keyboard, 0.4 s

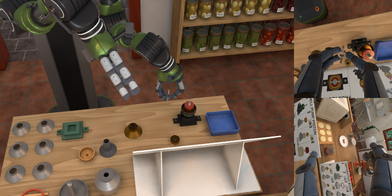R -39 484 459, 55 57 -61, -1 -73 -69, 126, tips 0 -75 146, 12 74 147, -12 74 147. L 77 840 765, 1 100 0, 99 -1 -14, 11, tips 0 15 145, 12 -14 147, -12 -14 147. Camera 968, -1 74 67, 100 1 0

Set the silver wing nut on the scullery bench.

L> a27 f70 w7 e3 x11
